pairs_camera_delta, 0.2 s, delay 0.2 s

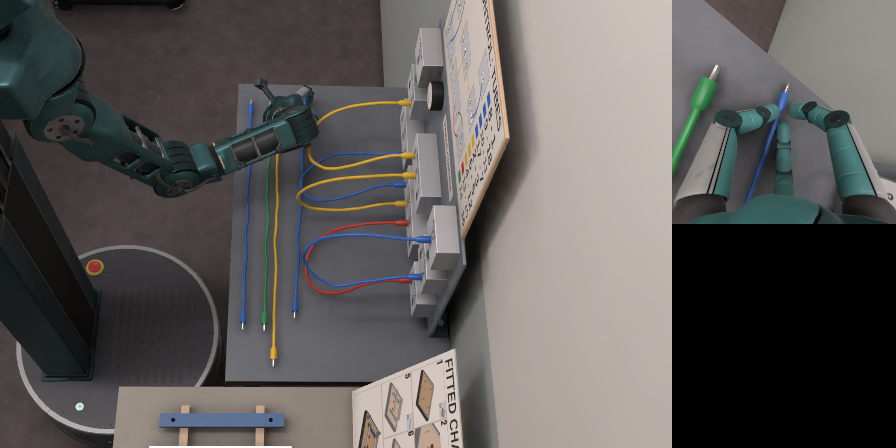R -68 -263 1911, 30 -32 90, 94 -6 -34, 16, tips 0 -15 152, 14 8 152, -14 8 152. Base. Camera 2428, 6 -45 -89

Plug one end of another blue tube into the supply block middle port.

position x=-1 y=+3 z=+2 rotation rx=-0.1 ry=+0.0 rz=+0.0 grip=-12 thumb thumb_x=+0 thumb_y=+6 thumb_z=+0 index index_x=-6 index_y=-3 index_z=+0 middle middle_x=+5 middle_y=-3 middle_z=+0 | base forward=+0 left=+0 turn_left=+0.0
